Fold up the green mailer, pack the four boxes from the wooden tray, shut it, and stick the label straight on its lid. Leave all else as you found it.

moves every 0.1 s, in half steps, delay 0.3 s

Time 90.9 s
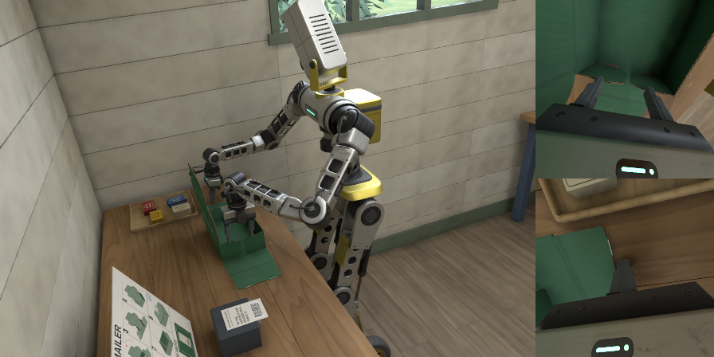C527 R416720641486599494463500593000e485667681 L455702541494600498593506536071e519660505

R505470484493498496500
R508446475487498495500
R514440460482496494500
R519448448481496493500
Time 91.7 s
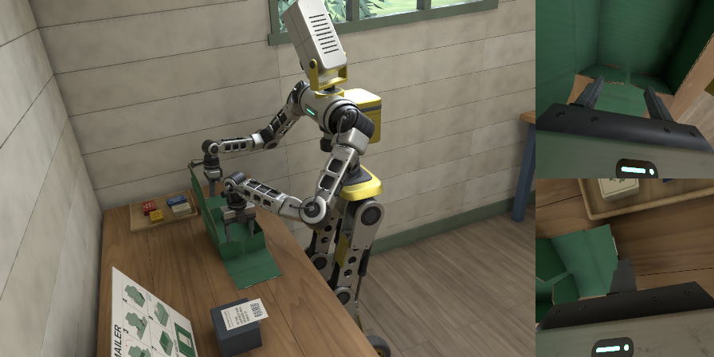C527 R419706633489598484463511592000e483666681 L456702542494600498593506536071e519659505

R513484466473502498500
R519458448467504501508
R525452434465506505500
R528462424464508507500
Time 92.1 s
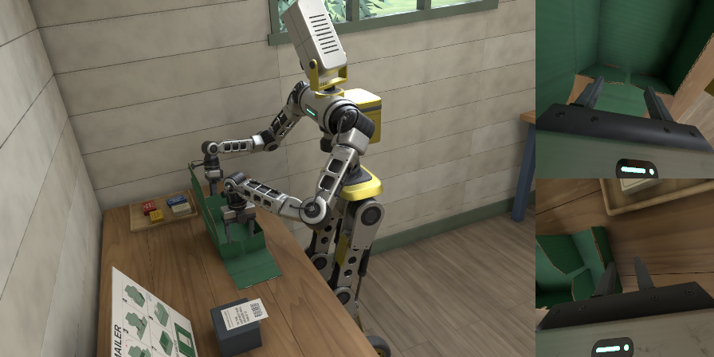C527 R421708627495595469465528589044e486668680 L456702542494600498593506536071e519660505

R530476418464510507500
R531488419468510507500
R538502423479510508500
R541512429491510511500
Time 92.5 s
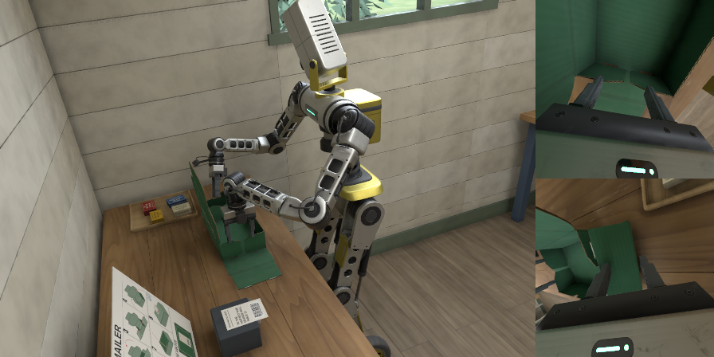C527 R427699613489583445468549581052e494674678 L456702542495600499593505536071e519660505

R529520454507506511500
R510526483522502510500
R499526497531500511500
R501532503535500511496
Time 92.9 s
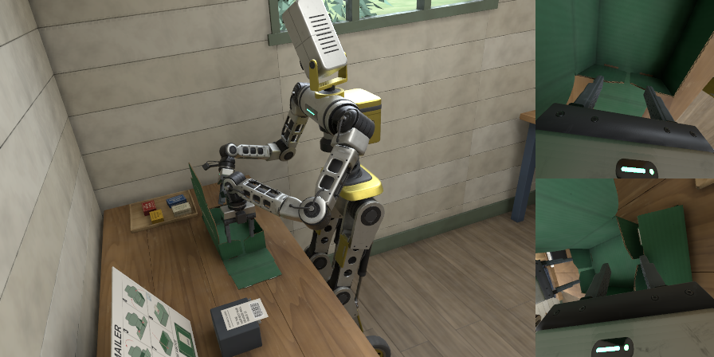C527 R436699597479575437470556577052e503679673 L456702542495600499593505536071e519660505

R503536506536500510500
R497526505535500511488
R494520506535500511500
R496520507532500512493
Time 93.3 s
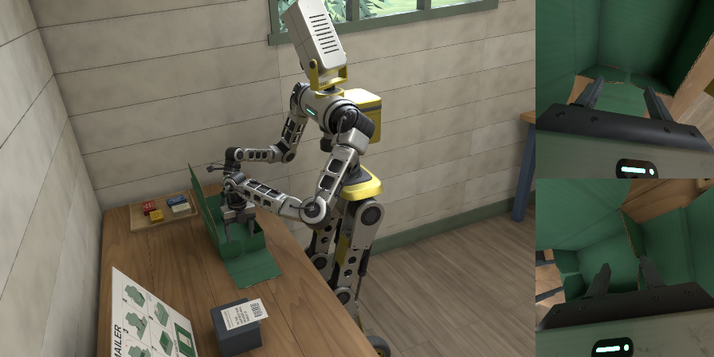C527 R436704597470584455465535587047e500679670 L455702542494600499593506536071e519660505

R497522505531500511500
R497526501527500509500
R498528499521500508500
R499530502513500505500
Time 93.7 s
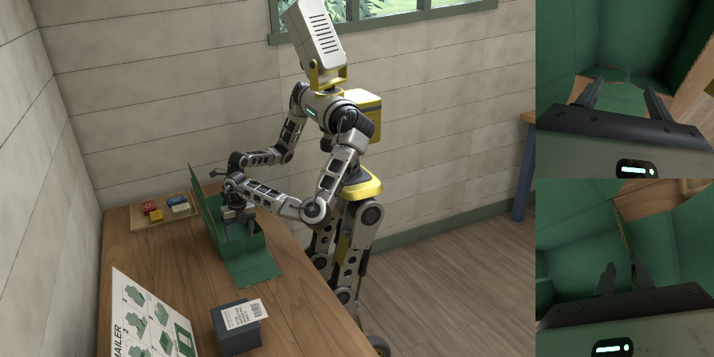C527 R435709598462590477463509593033e497679666 L455702542494600499593506536071e519660505

R499530502
R498526503504500500500
R497514505
R496504507502500501493
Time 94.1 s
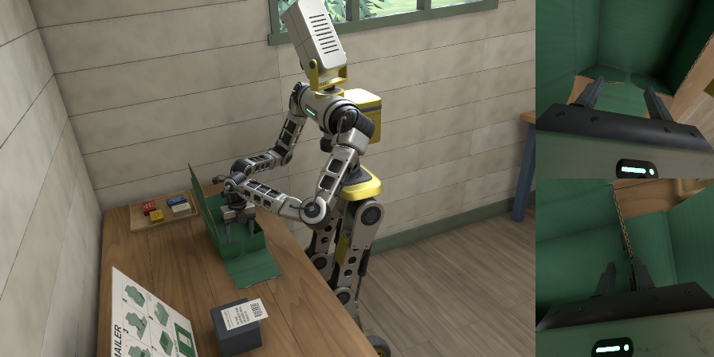C527 R435715598457590489463494593033e497679664 L455702542494600499593506536071e519660505

R495502509502500501500
R495502509502500501489
hold
R497500501
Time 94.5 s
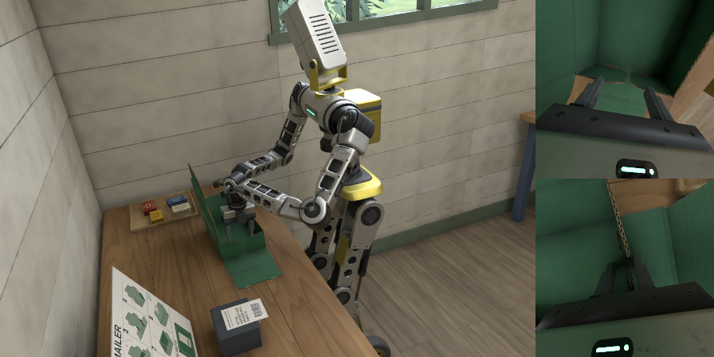C527 R435717600457590491464492593026e498679665 L455702542494600499593506536071e519660505

R497500501501500498490
hold
hold
R498504499502500501500
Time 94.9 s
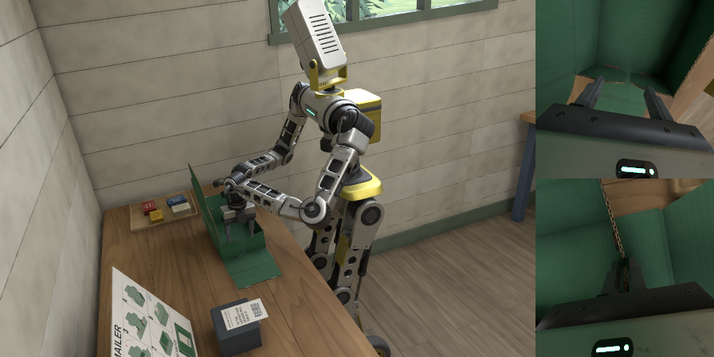C527 R434717601456589491464492593007e497679665 L455702542494600499593506536071e519660505

hold
R498502499502500501497
hold
R500506500
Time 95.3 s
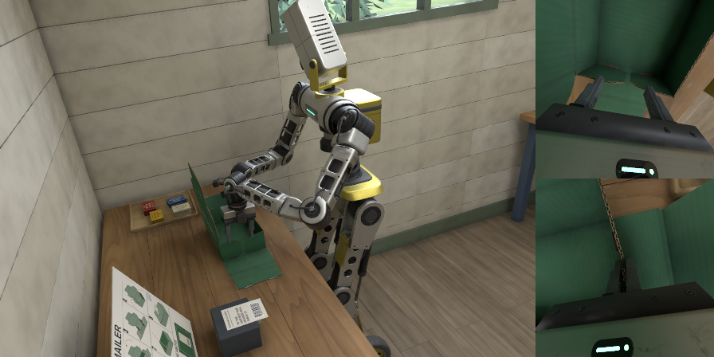C527 R434717601456590491463492593007e497679665 L455702542494600499593506536071e519660505

R499514502
R499522502
R499526502
R499532502
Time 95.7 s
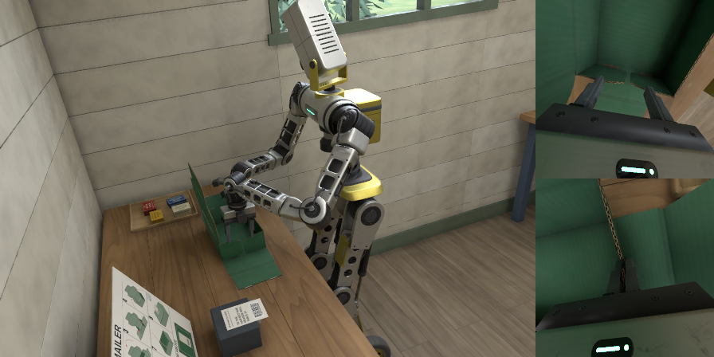C527 R434717601457590489463494593005e498679666 L455702542494600499593506536071e519660505

R499536502
R501536503508500498509
R501534503510500499490
hold
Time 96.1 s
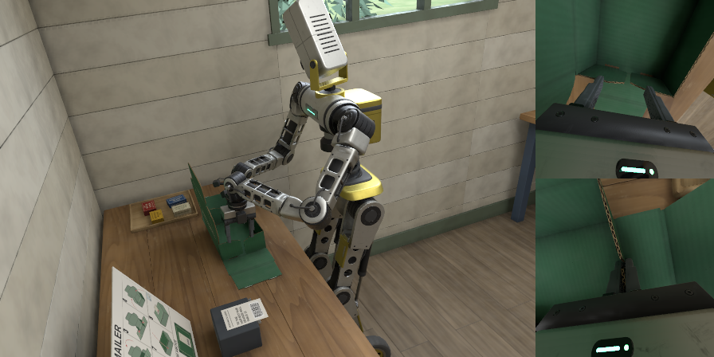C527 R434718601456589488463495593005e498679666 L455702542494600499593506536071e519660505

R499530502503502502497
R499530502505502503512
R499532502
hold
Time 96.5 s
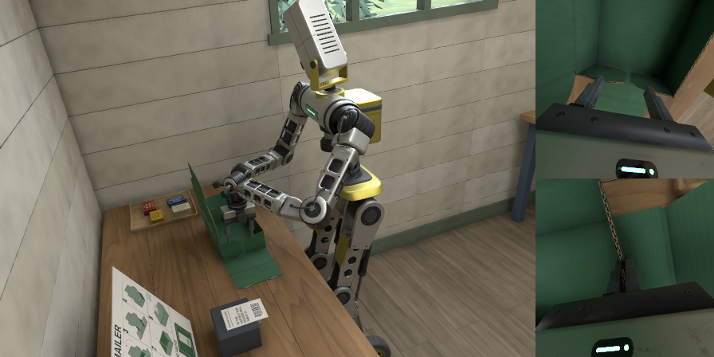C527 R434718601458590489463494593005e498679665 L455702542494600499593506536071e519660505

hold
R501514498502500501515
R502492501502500501523
R509470496
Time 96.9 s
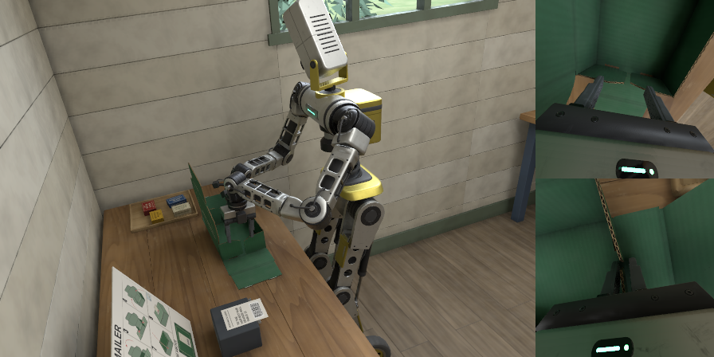C527 R434718601457590490463492593017e498679665 L455702542494600499593506537071e519660505

R512450491 L508528498499500497503
R517464471
R519488451 L510528499499500495505
R513502461 L512528500500502493500
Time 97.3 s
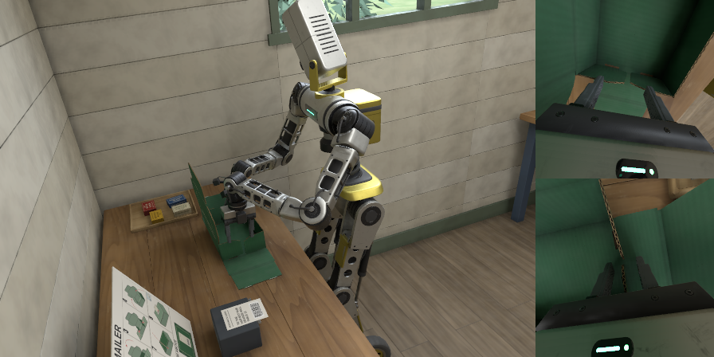C527 R436712601457590491463492593040e497679665 L455702542494600499593506537071e519660505

R502500489 L513530501
R491492520
R484478539499500497503 L511530502500500496500
R487452539496500491500
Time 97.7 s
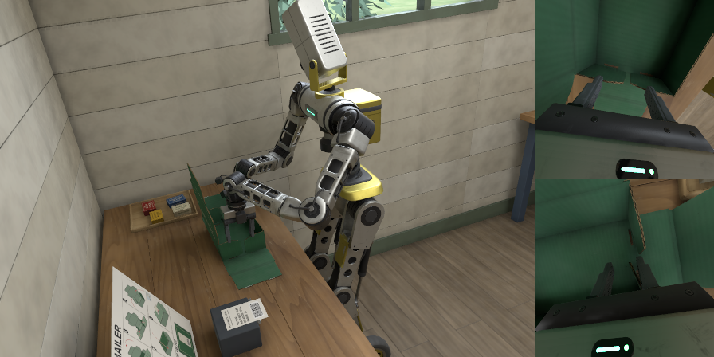C527 R439711594456590491463491593040e497680660 L456702542495600499593505536074e519659505

R488428532491498483505 L511530502
R478440545488498477500
R468468567488498477500
R458488580490500478500
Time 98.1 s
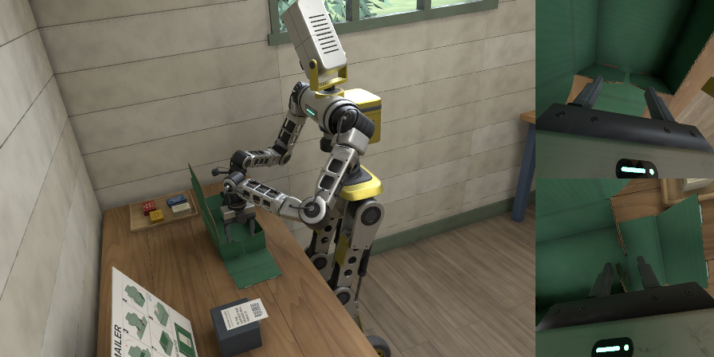C527 R436700602462592488462497593045e494677664 L456702542496600500593504537074e519659505

R456500583490500478505
R453504584489498480500
R453504584490498482500
R456508583491500481500
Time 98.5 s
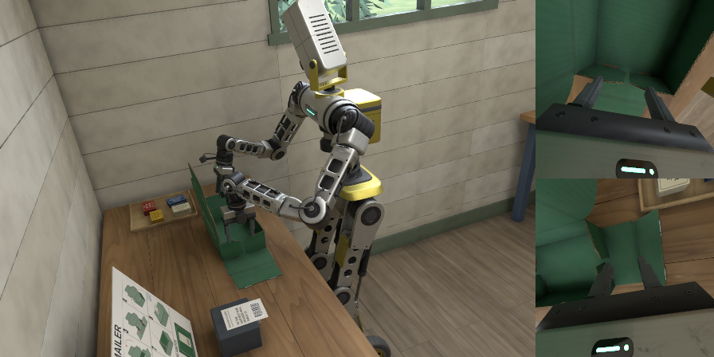C527 R428696618479595479462511592050e489673672 L456702542496600500593504537074e519659505

R460520576491500481500
R471550553494500487500
R484578528497500494500
R493578508
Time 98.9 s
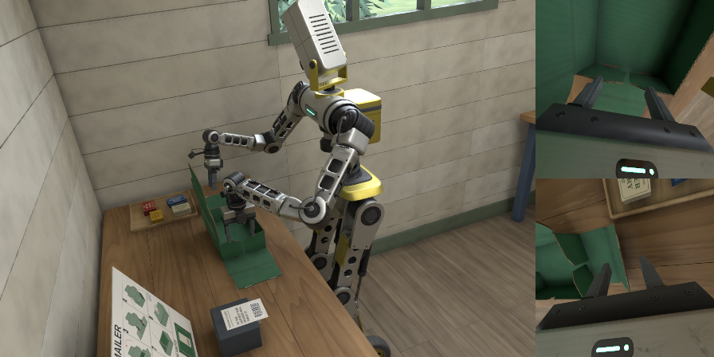C527 R418698636493596471464524590050e485668679 L456702542496600500593504537074e519659505

R498556499
R499530497
hold
hold
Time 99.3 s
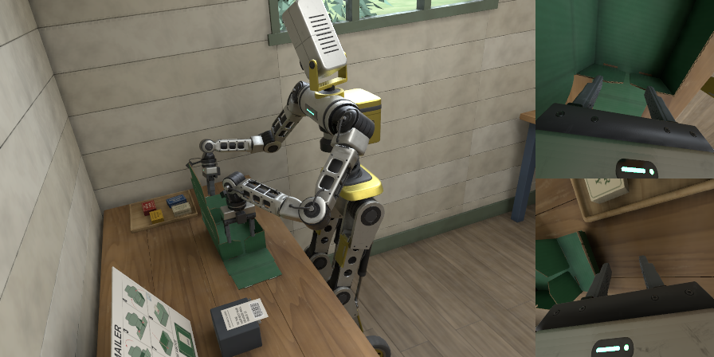C527 R416713640496595470465527590050e486669678 L456702542496600500593504537074e519659505

hold
R500502500
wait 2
R500500500
hold
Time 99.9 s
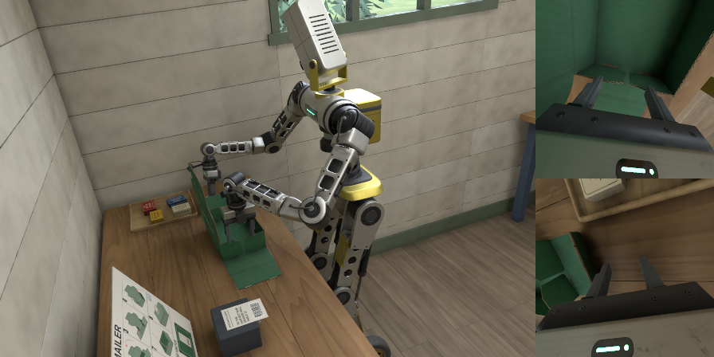C527 R416714640495595470465527590050e487669678 L456702542496600500593504537074e519659505

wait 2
R499476506502500501500
R500448507506500501500
R506426497511500504500
R519424479513500505500
R534448450513500505500
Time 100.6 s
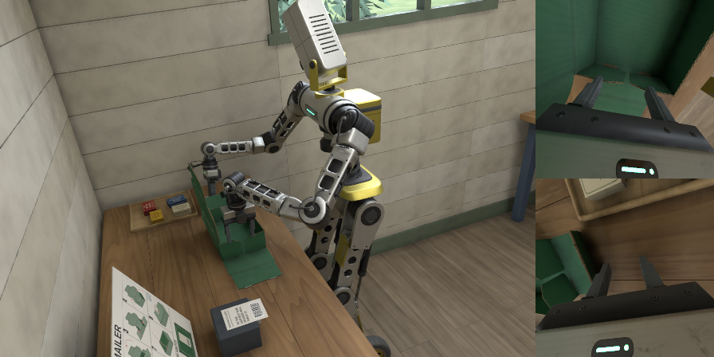C527 R416710641495596471465525590050e486668680 L456702542496600500593504537074e519659505

R543480423512500503500
R548496410512498503500
R548496410511498504500
R550496411511500504500
